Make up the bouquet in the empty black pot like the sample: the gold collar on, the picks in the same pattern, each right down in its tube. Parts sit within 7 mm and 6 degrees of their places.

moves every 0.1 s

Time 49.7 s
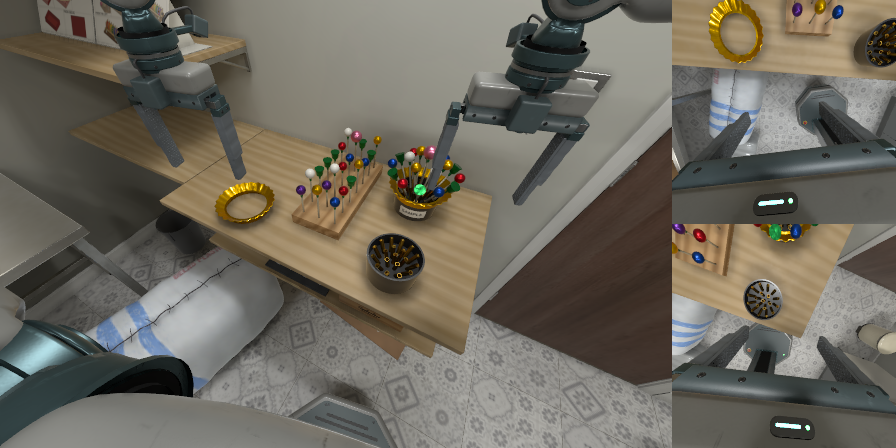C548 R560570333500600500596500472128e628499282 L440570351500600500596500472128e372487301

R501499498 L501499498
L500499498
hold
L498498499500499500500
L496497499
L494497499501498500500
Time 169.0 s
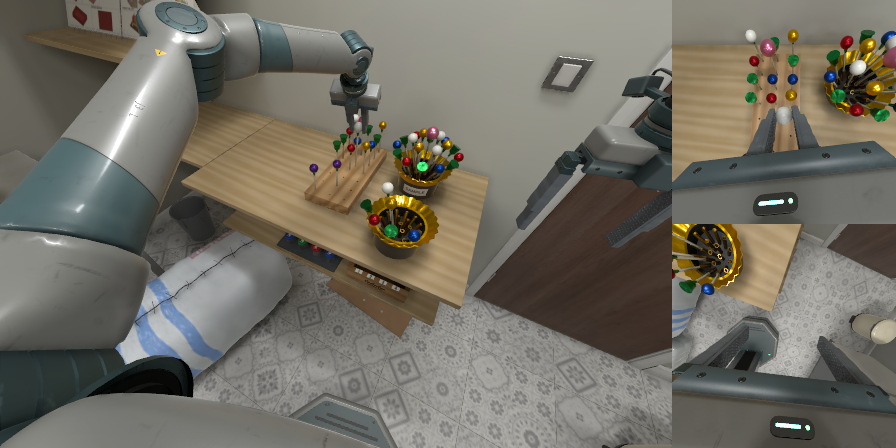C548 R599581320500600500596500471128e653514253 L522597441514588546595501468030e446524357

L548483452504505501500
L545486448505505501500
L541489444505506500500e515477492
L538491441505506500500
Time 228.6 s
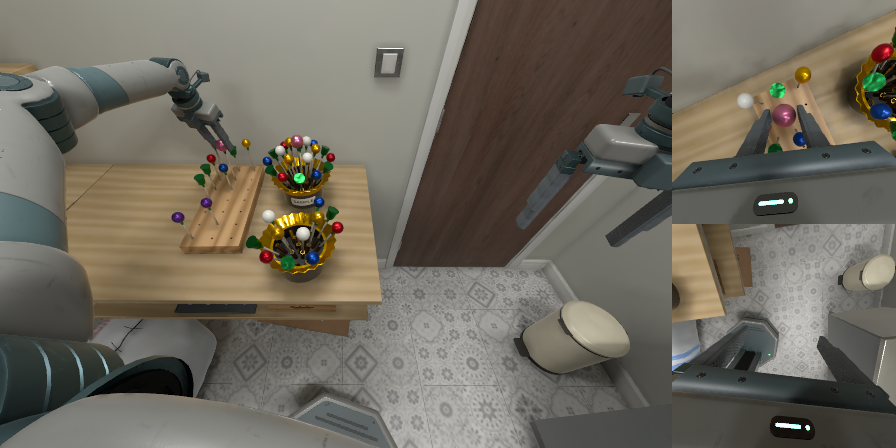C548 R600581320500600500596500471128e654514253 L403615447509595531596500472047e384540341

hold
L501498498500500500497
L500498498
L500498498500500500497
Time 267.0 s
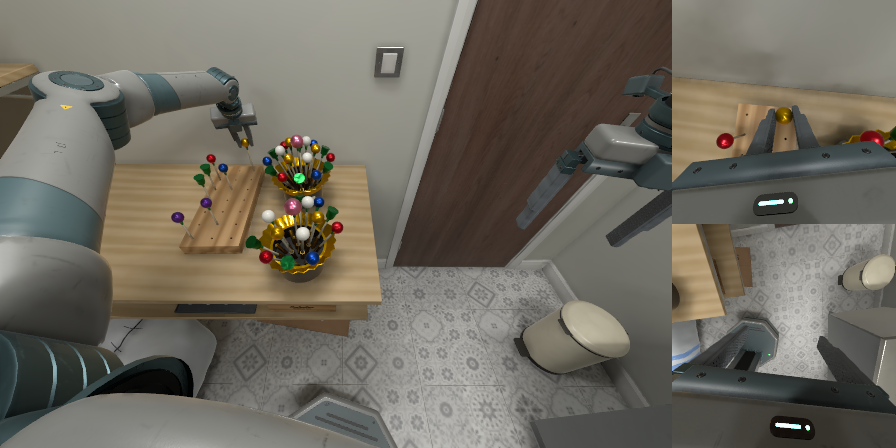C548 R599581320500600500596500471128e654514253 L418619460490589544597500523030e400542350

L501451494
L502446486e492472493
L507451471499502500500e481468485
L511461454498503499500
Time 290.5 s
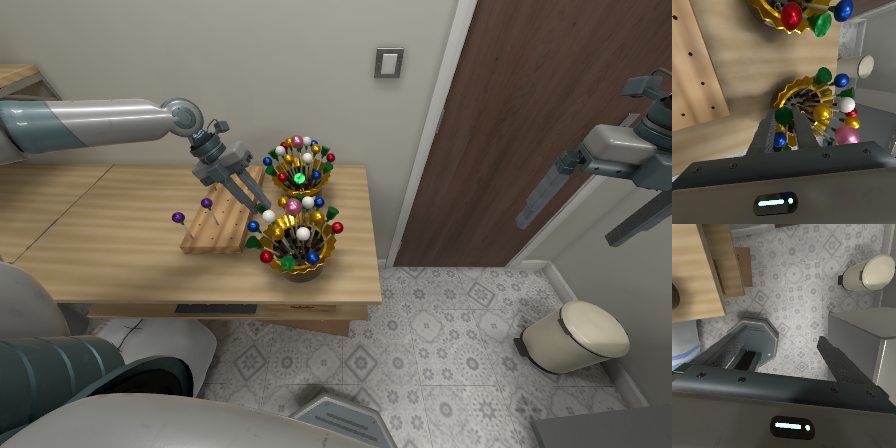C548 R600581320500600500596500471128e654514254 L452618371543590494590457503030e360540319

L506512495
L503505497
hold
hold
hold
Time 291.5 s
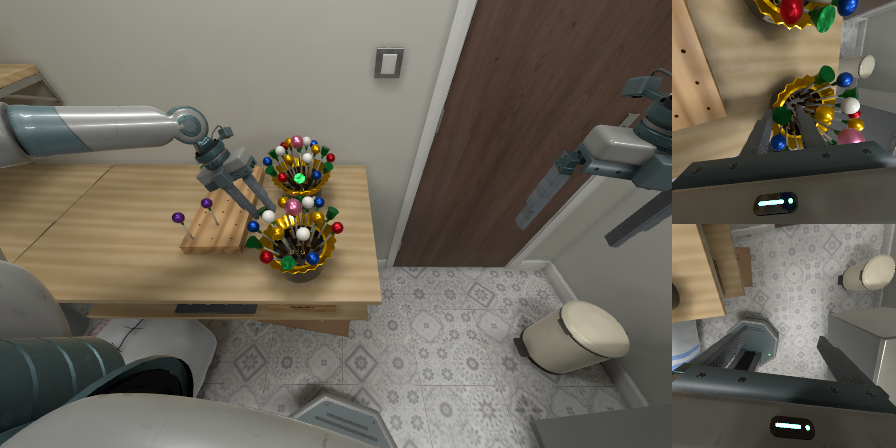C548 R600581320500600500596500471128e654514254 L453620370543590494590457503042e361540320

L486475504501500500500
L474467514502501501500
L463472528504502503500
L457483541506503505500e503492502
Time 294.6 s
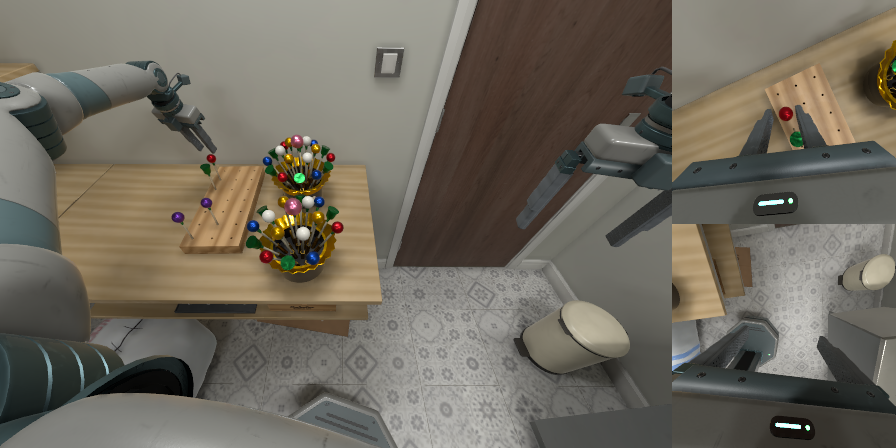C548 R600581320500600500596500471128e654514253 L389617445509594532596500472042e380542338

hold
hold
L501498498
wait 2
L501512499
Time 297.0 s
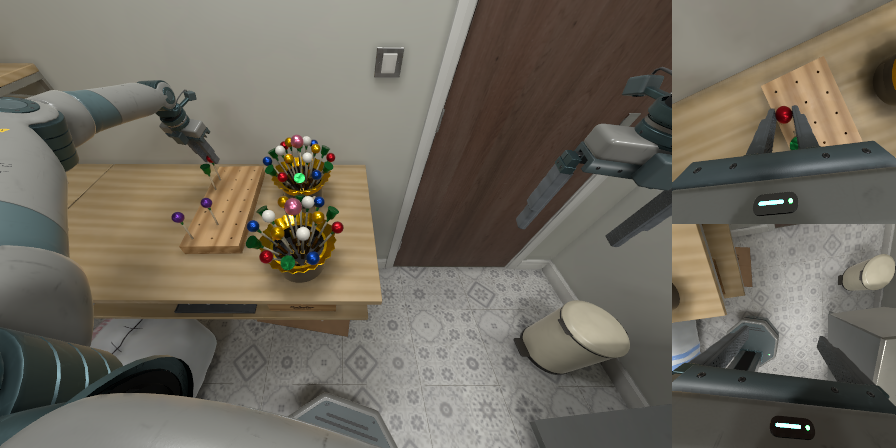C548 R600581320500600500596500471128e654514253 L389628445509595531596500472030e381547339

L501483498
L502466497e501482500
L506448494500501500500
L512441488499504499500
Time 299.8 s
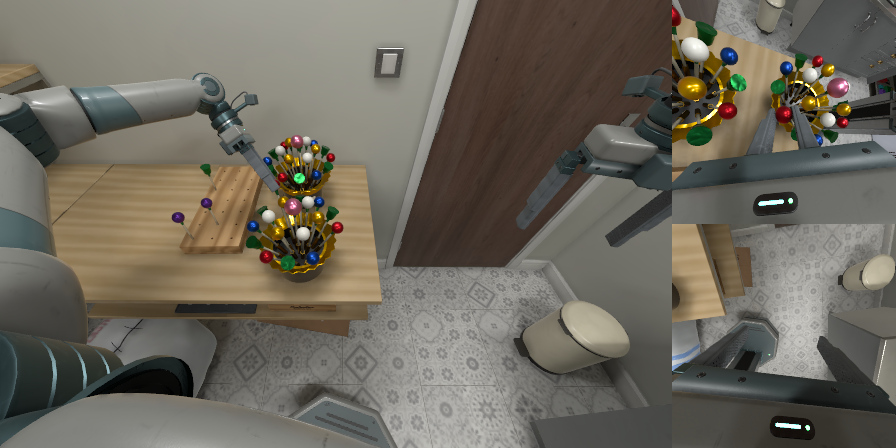C548 R600581320500600500596500471128e654514254 L460609384553578467517452414030e376544336

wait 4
L500499499
hold
hold
L501501498
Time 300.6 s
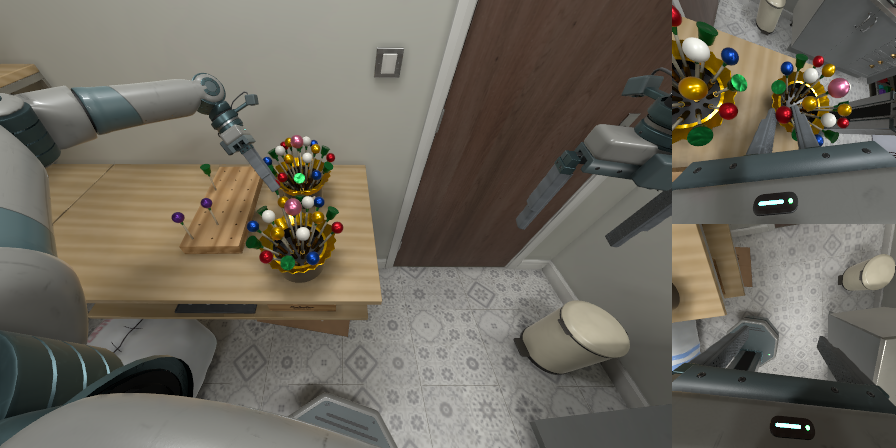C548 R600581320500600500596500471128e654514254 L460609384553578467517452414030e377544336

L501504496
L502508494
L503511492
L505516490
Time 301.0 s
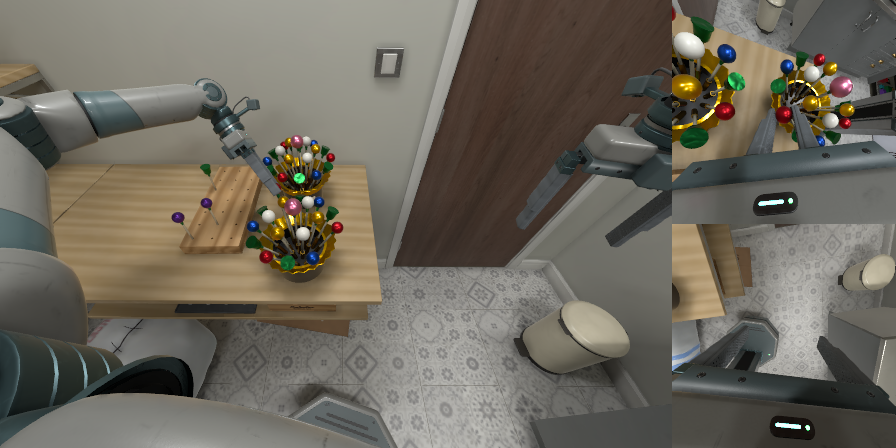C548 R600581320500600500596500471128e654514254 L461612382553578467517452414030e376545336

L506520488
L506521488
L505519489e501506501
L503513493e502504502
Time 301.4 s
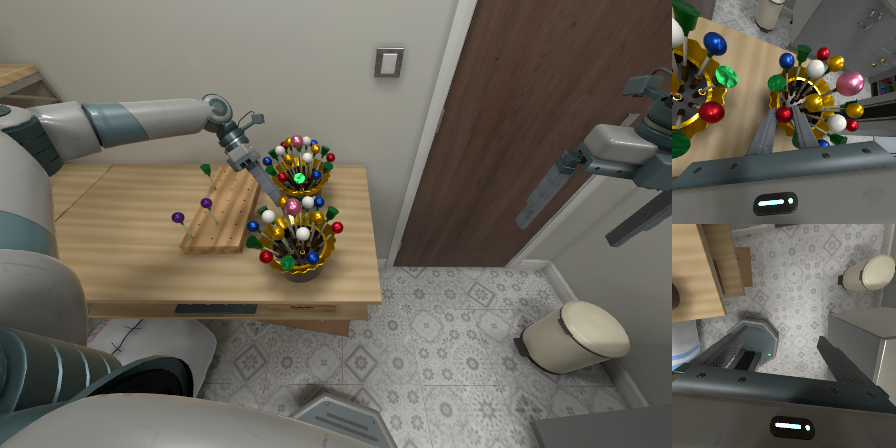C548 R600581320500600500596500471128e654514254 L463619379553578467517452414030e376548335

Le503499502
hold
hold
hold
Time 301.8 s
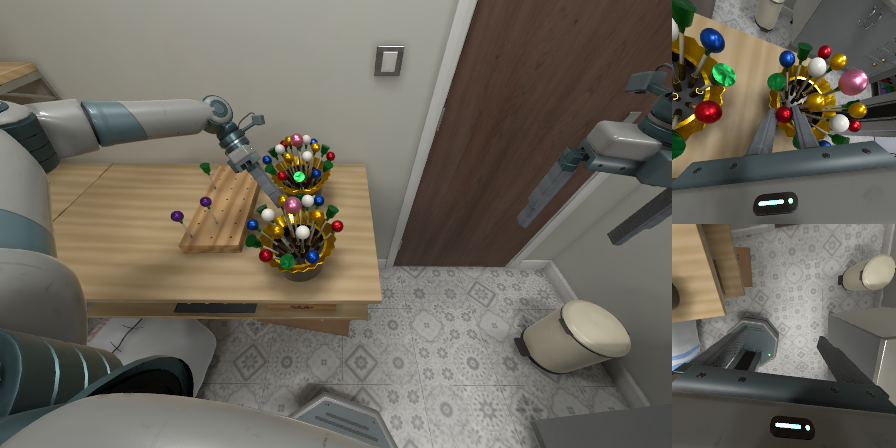C548 R600580320500600500596500471128e654514253 L463619378553578467517452414030e376546335

hold
L500499498500500500510
hold
hold
hold
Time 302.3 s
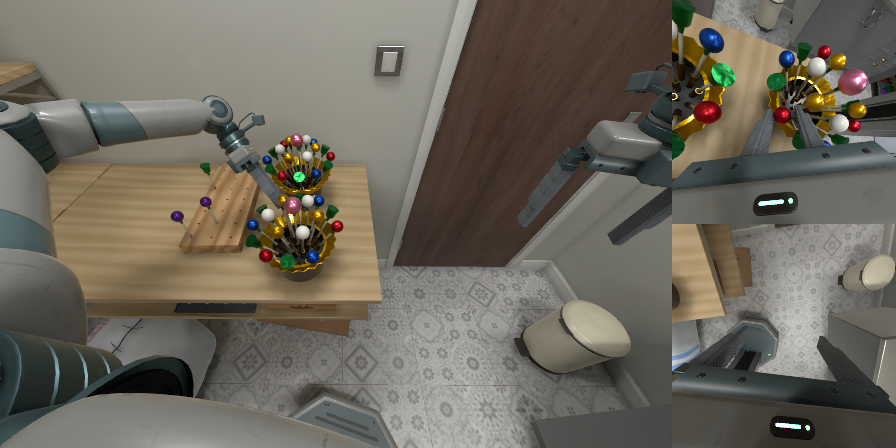C548 R600580320500600500596500471128e654514253 L463619378553578467517452414040e376546335

L494491503
L483477511501499501500
L468468521502497502500
L454469530504495505500e495487495
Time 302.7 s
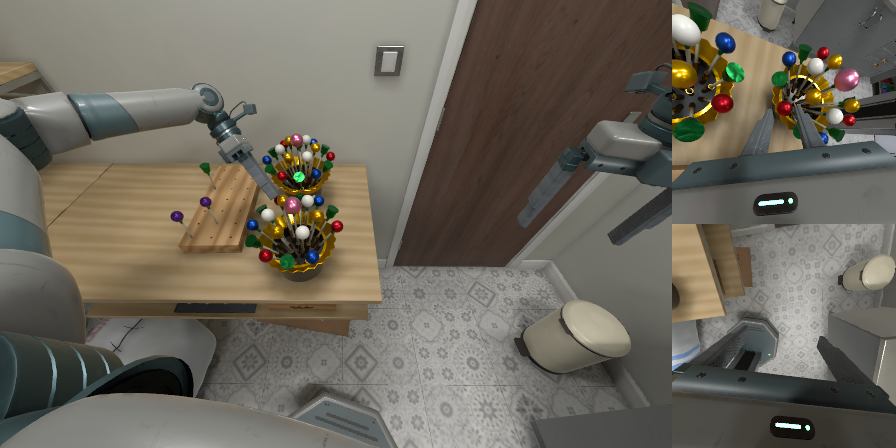C548 R600580320500600500596500471128e653514253 L457612383552579469520453414040e374544334

L445476536505492508500e495486494
L440483540507490510500e496486495
L439488542508488512500
L438491543509487513500
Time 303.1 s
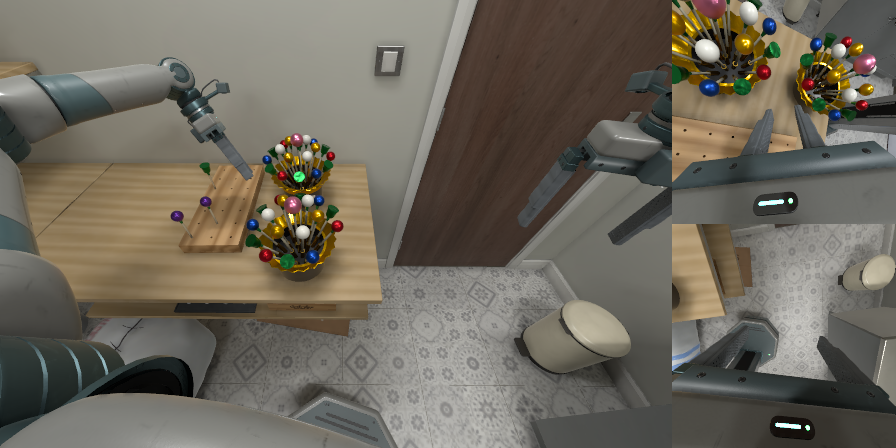C548 R600580320500600500596500471128e654514253 L437607396546587481534463414040e372540332

L437493543509486514503
L436496544510486514500e501491499
L436499544510486514500
L436501544510486514500
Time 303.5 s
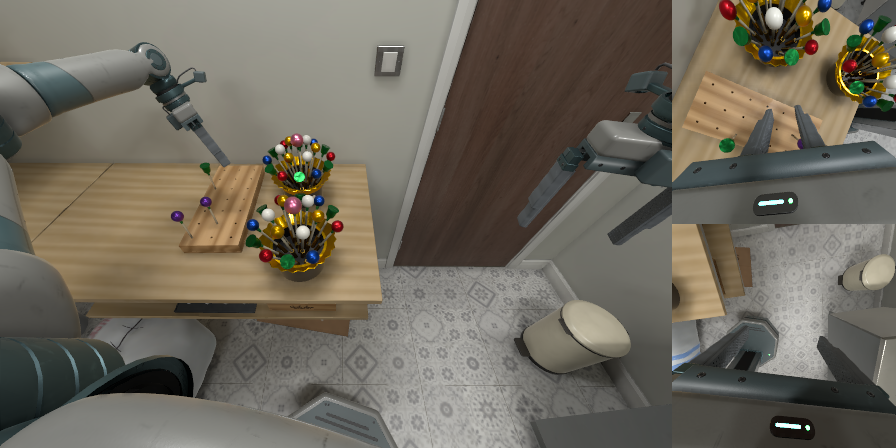C548 R600580320500600500596500471128e654514253 L416606411534594497552478418043e371538331

L437506543510486514500
L438512543509487513500e512503510
L444521538508489512500e514507513
L453531531507491510500e514510514
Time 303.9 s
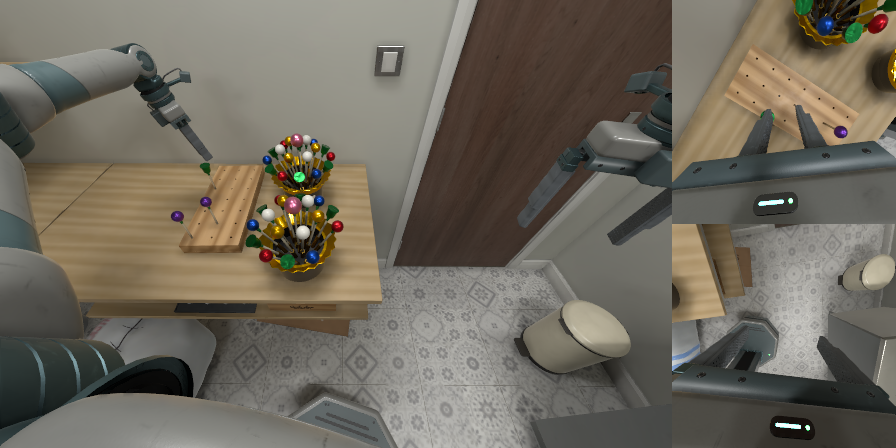C548 R600580320500600500596500471128e654514253 L396611425521597510565494425043e374538333

L468532521505494508500
L483522511
L494509504
hold
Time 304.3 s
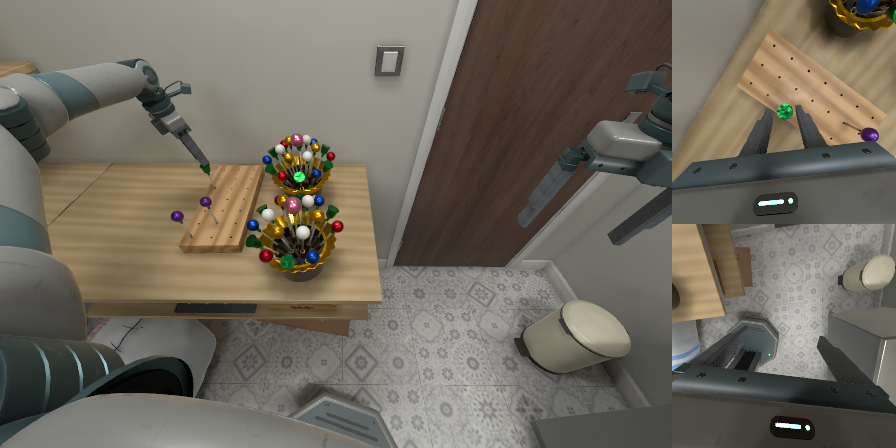C548 R600580320500600500596500471128e654514253 L390618430515598514569499427043e376541335

hold
hold
hold
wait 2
L502499498
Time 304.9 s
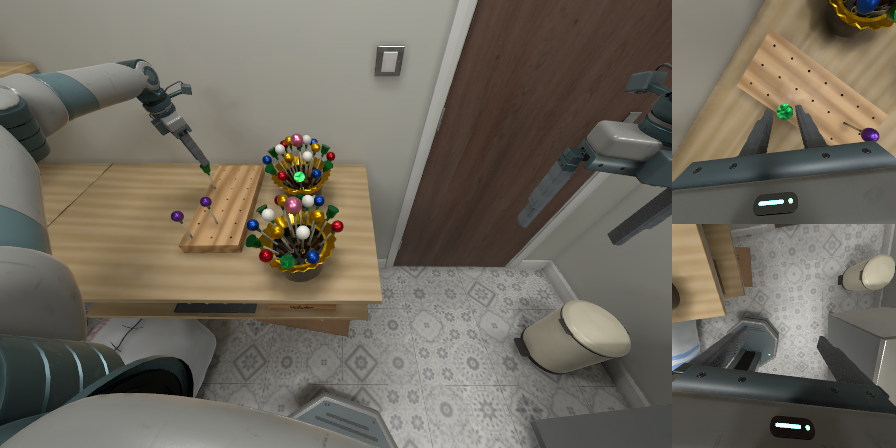C548 R600580320500600500596500471128e654514253 L390618430515598514569500427043e376541335

hold
hold
hold
L500508499
L501517498
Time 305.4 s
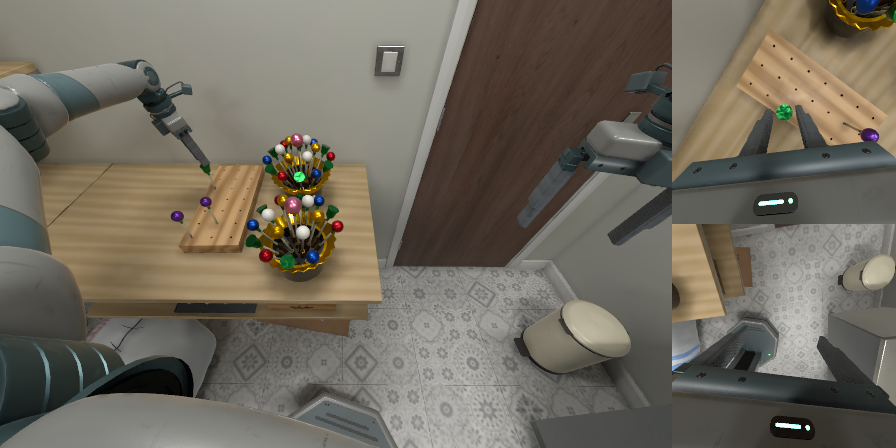C548 R600580320500600500596500471128e654514253 L390618430515598514569500427043e376541335

L501522498
L501519498
L500511498
hold
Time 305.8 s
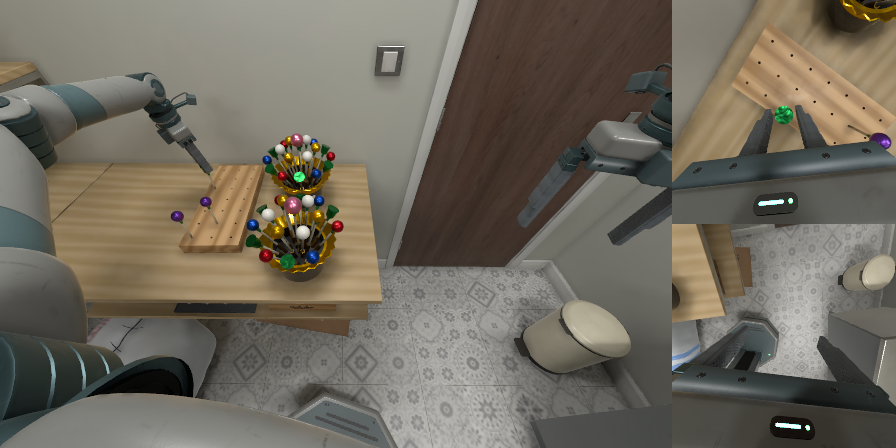C548 R600580320500600500596500471128e654514253 L390625430515598514569500427043e376544336

hold
L501498499501500500497
L501499499501500500496
hold
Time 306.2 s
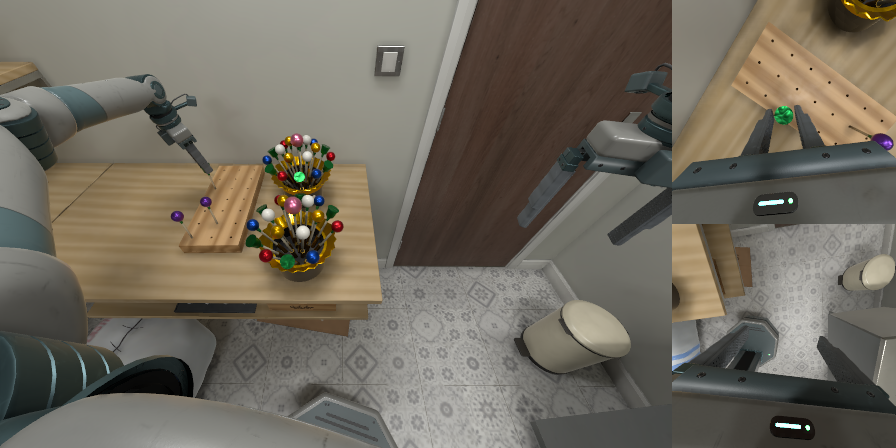C548 R600580320500600500596500471128e654514253 L390626430515598514569500427039e376545336

L500499498500500500497
L500498498
L500498498500500500497
L501498499
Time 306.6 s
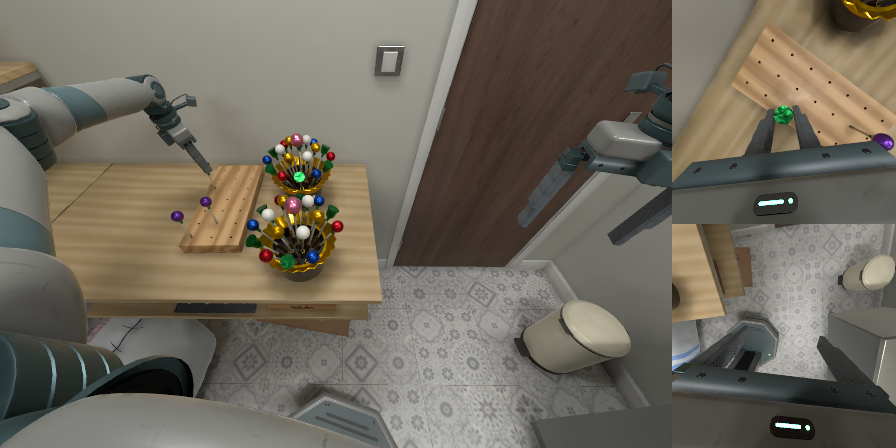C548 R600580320500600500596500471128e654514253 L390626430515598514569500427033e376545335

L501498499500500500497
hold
hold
hold
hold
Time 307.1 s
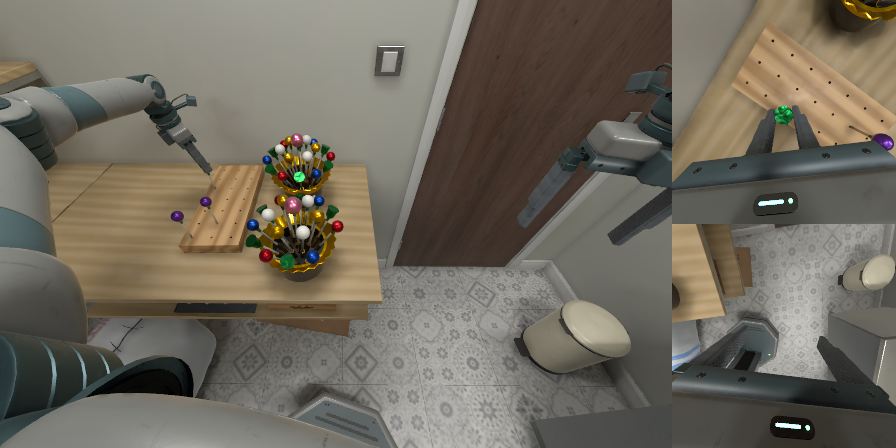C548 R600580320500600500596500471128e654514253 L390626430515598514569500427031e376545336

L501482498
L502465497
L508449495e499476496
L516445490501500501500
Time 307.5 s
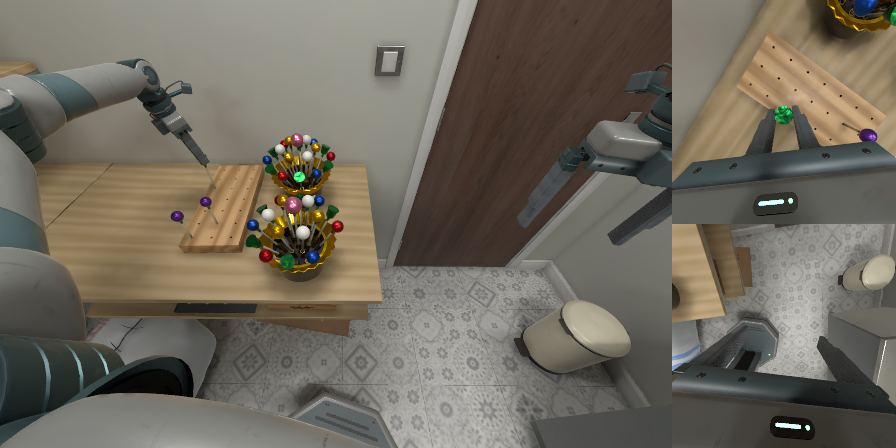C548 R600580320500600500596500471128e654514253 L391615429515598515569500427031e375541334

L530449483501500502500
L542457476
L551465471501500503500
L555470468502500503500e494483491
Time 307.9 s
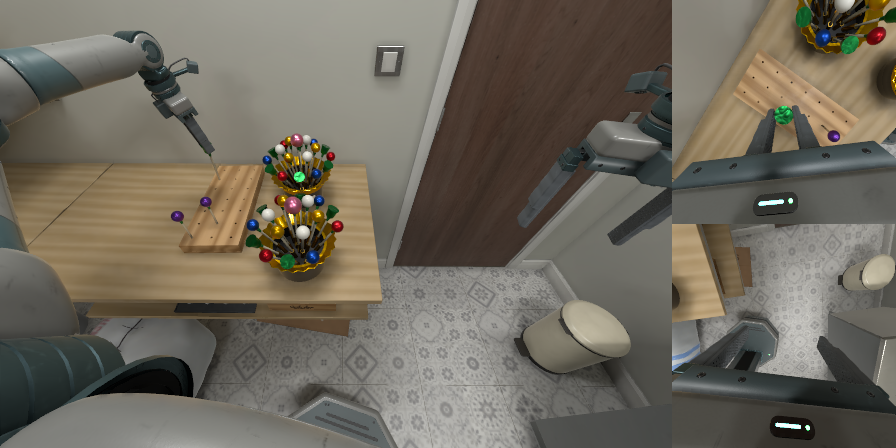C548 R600580320500600500596500471128e654514253 L405601422512598516569503427031e371533330

L556472467502500503500e498482494
L556473466502500503500e501482496
L556474465502500503500e504483499
L556475464502500504500e508482502
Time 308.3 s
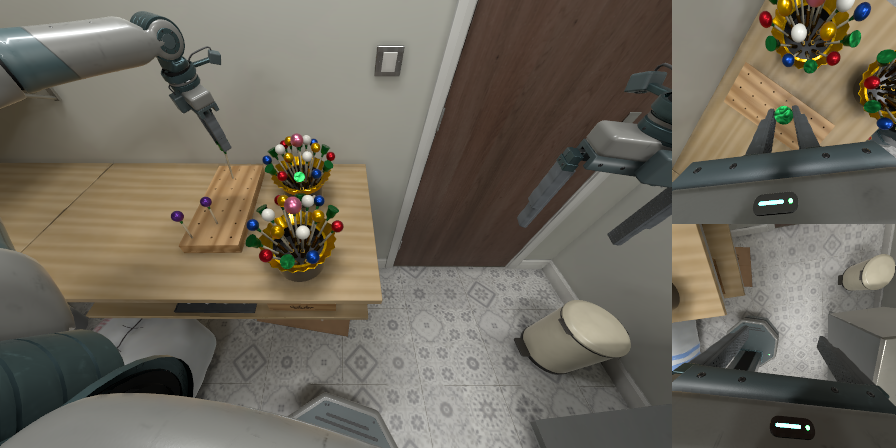C548 R600580320500600500596500471128e654514254 L423593411508598519569509428031e370527327

L556476463502500504500e512481505
L555477462502500504500e515479507
L555478462502500504500e519477509
L555479462502500504500
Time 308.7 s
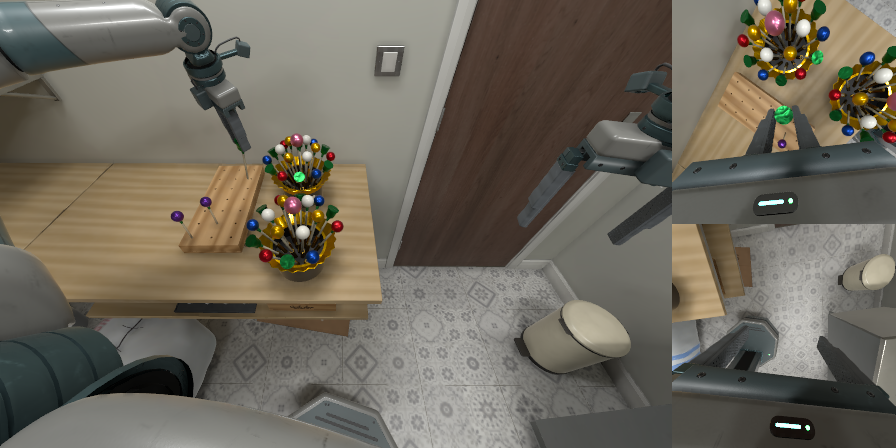C548 R600580320500600500596500471128e654514254 L441585399503597522568515428031e373521328

L554480461502500504500
L554480460502501505500
L553481460502501505500e534471514
L553481459502500505500e539469514
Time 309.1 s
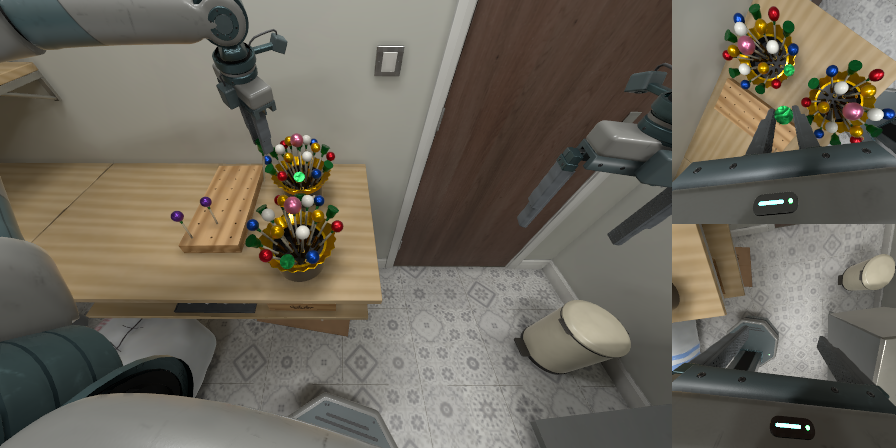C548 R600580320500600500596500471128e654514254 L459579386497597526567521429031e382512332

L553483458502500504500e543468513
L553484457503500504500e546468512
L552485456503500505500e551468512
L551485456503500505500e555468510
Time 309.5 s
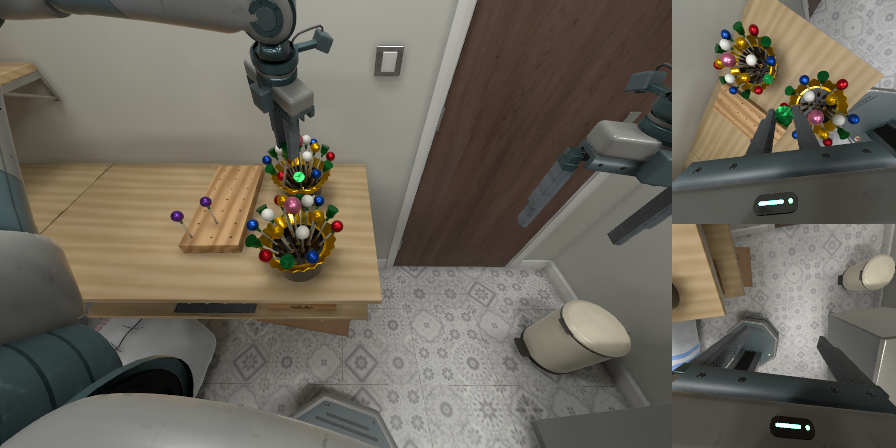C548 R600580320500600500596500471128e653514254 L476574372491595529566527430031e397501336

L551486455502500505500e559468508
L551488454502500504500e561469505
L550490453502500504500e564471502
L549492452502500504500e566473499
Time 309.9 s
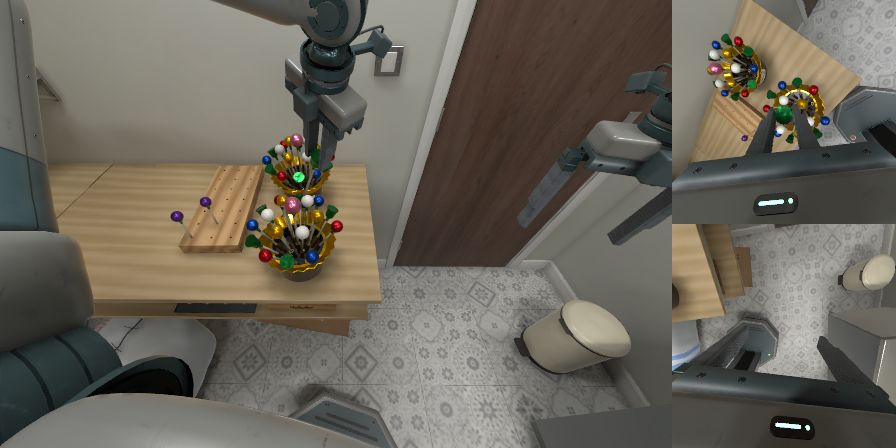C548 R599580320500600500596500471128e653514254 L494570357486594532564533431031e417490337

L547496451502501504500e569476496
L546501450502501504500
L541512450502500504500
L534523453502500504500
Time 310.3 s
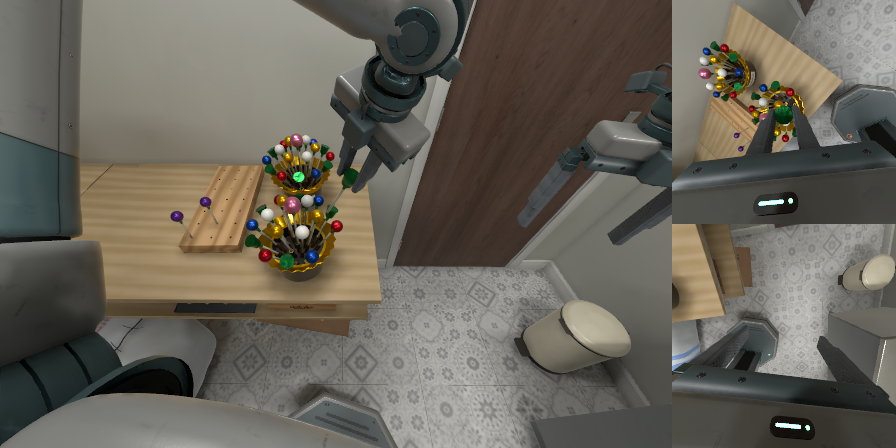C548 R599580320500600500596500471128e653514254 L509571341481592535562539432031e440482335

L517540466502500504500
L501553482502500503500
L485561499502500503500e522527519
L477562508e512531521
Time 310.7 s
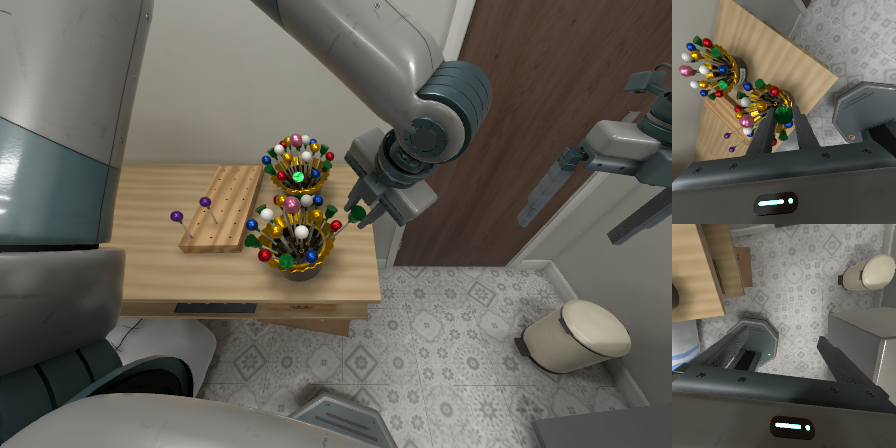C547 R599580320500600500596500471128e653514254 L509589336477590537560543433031e455485338

L476556511501500502500
L478547510
L483536508
L486527506
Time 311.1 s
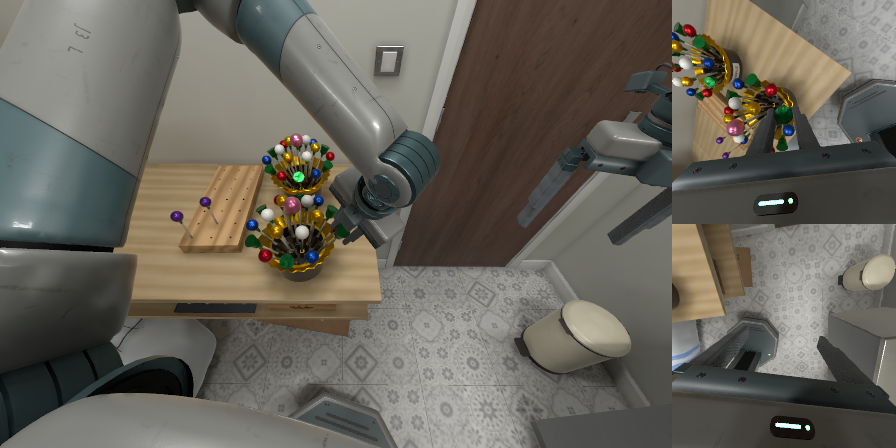C548 R599580320500600500596500471128e653514254 L503603339476589538560545433031e457495344

L491516504
L494508502
hold
hold
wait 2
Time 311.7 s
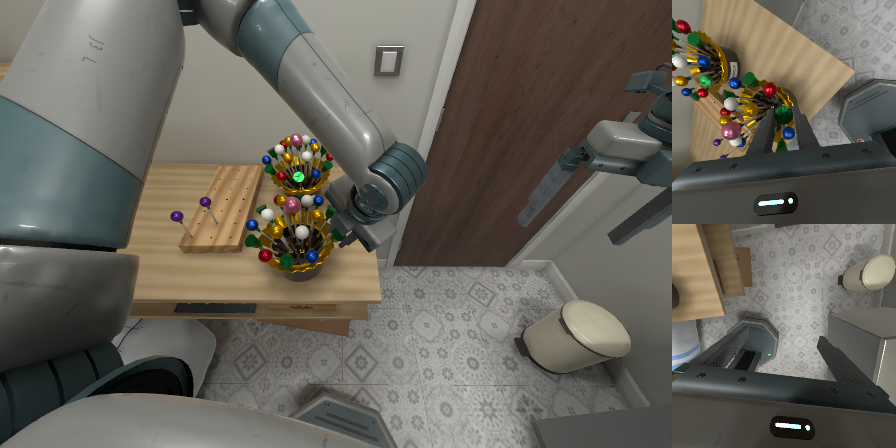C548 R599580320500600500596500471128e653514254 L501608340476589538560545433031e456498346

hold
L497499500
hold
hold
hold
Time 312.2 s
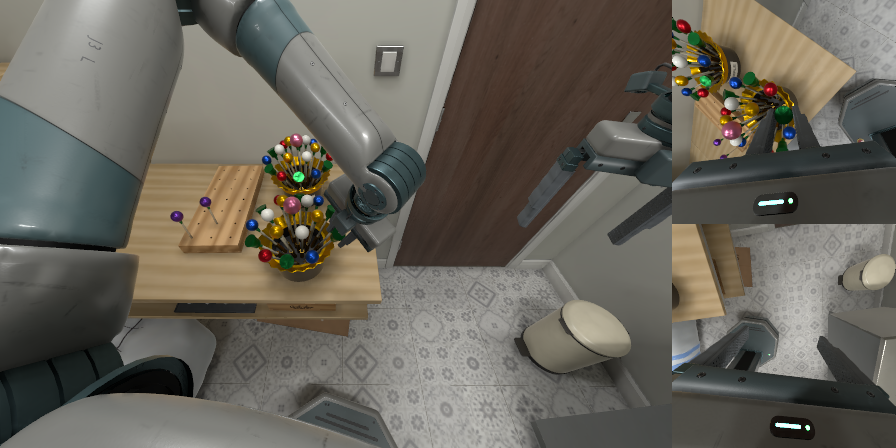C548 R599580320500600500596500471128e653514254 L501607340476589538560545433031e456498346

hold
L498502500
L497505501
L495509502
L493512503
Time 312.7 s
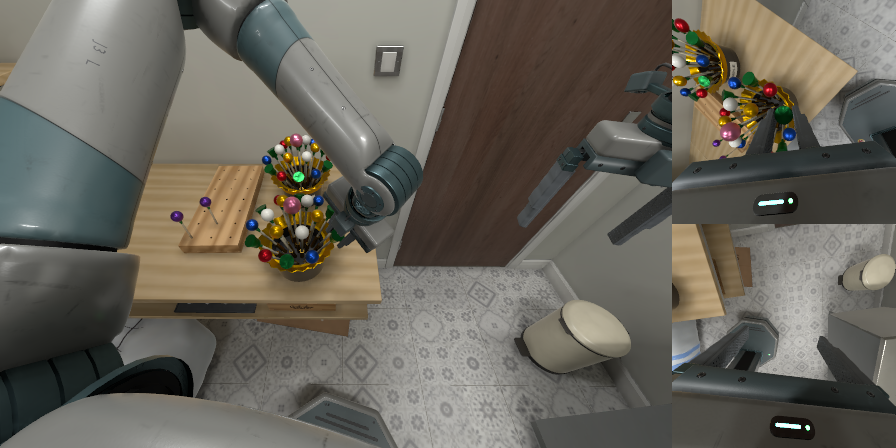C548 R599580320500600500596500471128e653514254 L500609341476589538560545433031e456499346

L491517504
L489521505
L488521505
L489519505
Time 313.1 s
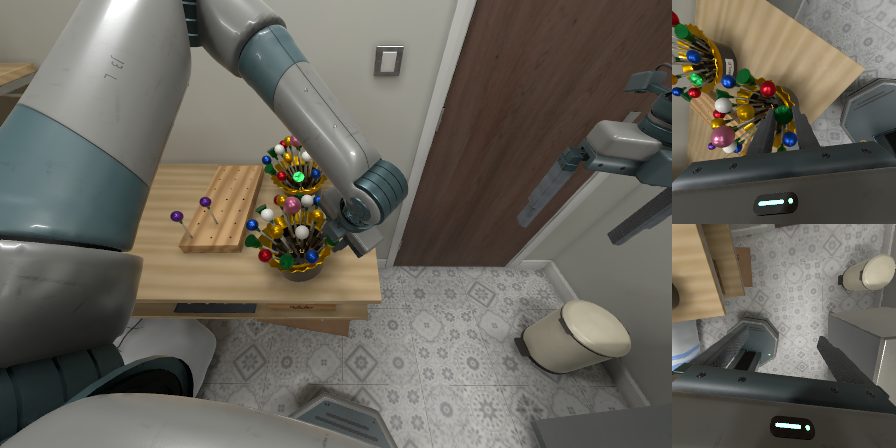C548 R599580320500600500596500471128e653514254 L497616343476589538560545433031e454504349

L493512503
L496506501
hold
hold
